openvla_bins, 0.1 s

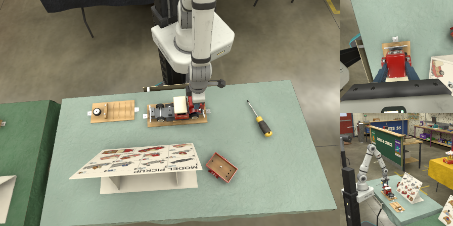R 114 -52 862, 6 40 91, 5 91 -41, 48. Base. Camera 892, -6 -40 -92

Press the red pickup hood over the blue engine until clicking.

128 128 128 128 128 128 88 128 128 128
